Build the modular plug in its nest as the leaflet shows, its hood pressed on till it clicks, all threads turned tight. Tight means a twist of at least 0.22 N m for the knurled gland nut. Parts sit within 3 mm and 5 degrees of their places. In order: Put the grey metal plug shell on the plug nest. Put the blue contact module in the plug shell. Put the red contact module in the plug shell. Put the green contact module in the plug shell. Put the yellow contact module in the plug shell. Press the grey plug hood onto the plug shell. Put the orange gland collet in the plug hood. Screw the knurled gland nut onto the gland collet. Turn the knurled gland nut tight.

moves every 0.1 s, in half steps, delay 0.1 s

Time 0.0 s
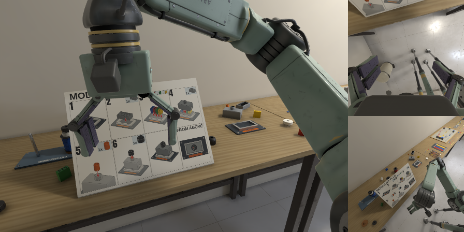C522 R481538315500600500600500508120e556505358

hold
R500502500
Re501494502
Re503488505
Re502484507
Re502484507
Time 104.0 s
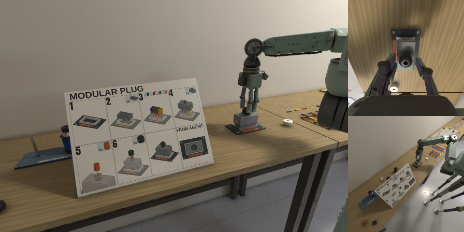C522 R578568441500600500469500595052e661506404

R504424480500494500500e508510498
R509430464500494500500e512498486
R509446455498496499500
R510462457498496499500
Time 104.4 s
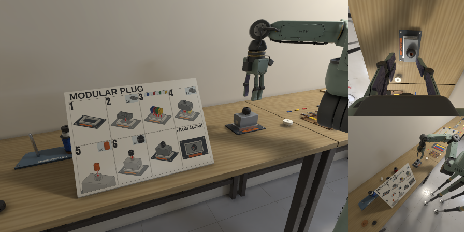C522 R579553435500600501466499594052e662505402

R507482472
R502494488
R499498497
R500500500
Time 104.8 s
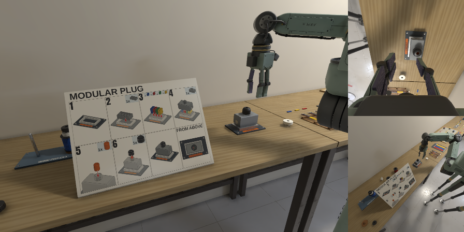C522 R580549430500600500465500594052e664503398

hold
hold
hold
hold
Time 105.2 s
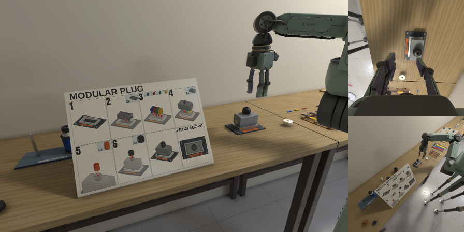C522 R581549430500600500465500594052e664503398

hold
hold
hold
hold
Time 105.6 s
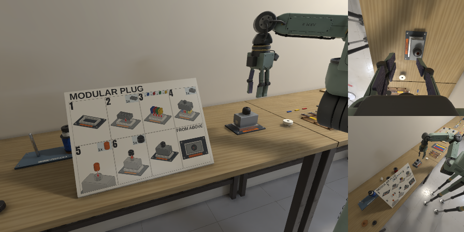C522 R581549430500600500465500594052e664503398

done
